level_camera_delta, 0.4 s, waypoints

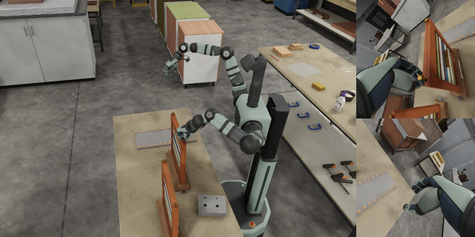R -36 945 1754, 0 100 0, -94 0 -35, 41, tips 12 12 104, 20 66 105, 5 66 105, -8 34 55. L 47 1023 1157, 0 100 0, 79 0 -61, 9, tips 12 -28 104, 20 -51 106, 5 -48 105, -8 -36 47. Base. Camera 1422, 1 61 79, 100 -2 0

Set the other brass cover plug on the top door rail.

R500500500500500500499t500500500i500500500m500500500r500500499 L499505499500500500491t502486495i498511496m500506497r500500500 B500500500
